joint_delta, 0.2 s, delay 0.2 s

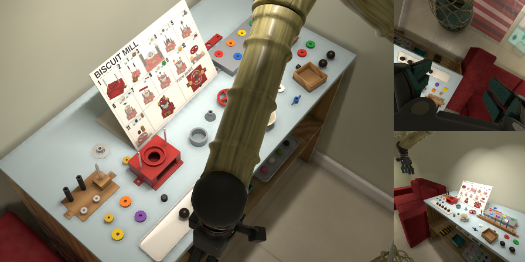R joints 116 4 76 111 111 71 -80, 518 231 1181, 0 0 -100, 0 100 0, 112. Torso joints 792. Base. Camera 392 524 2062, 28 -49 -83, -87 -49 0

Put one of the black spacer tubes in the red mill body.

R495491498485502504494500 B563499478
